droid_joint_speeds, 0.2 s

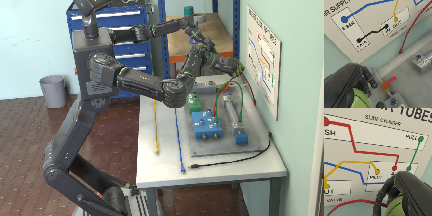R joints 74 39 -70 103 20 -83 105, 635 -178 1050, 53 20 -83, 71 -63 31, 0, tips 18 36 107, 19 52 108, 7 45 63, -11 43 56, -22 42 51. L joints 71 41 -59 86 72 -69 23, 592 162 1007, -8 -19 -98, -94 35 1, 16, tips 17 -25 106, 17 -69 108, 6 -43 74, -10 -41 66, -22 -39 60. Torso joints 426. Base. Camera 4 -1824 1802, 15 88 -46, 98 -20 -8

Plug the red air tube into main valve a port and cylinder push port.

[-0.22, 0.29, 0.27, 0.39, 0.06, 0.42, 0.30, 1.00, 0.000, 0.000, 0.000, 0.000, 0.000, 0.000, 0.000, 0.000, 0.000, 0.000, 0.000, 0.000, 0.000, 0.000, 0.000, 0.00, 0.00, 0.00, 0.00, 0.00, 0.00, 0.00, 0.84, 0.000, 0.000, 0.000, 0.000, 0.000, 0.000, 0.000, 0.000, 0.000, 0.000, 0.000, 0.000, 0.000, 0.000, 0.000, 0.000, 0.000, 0.000, 0.00]
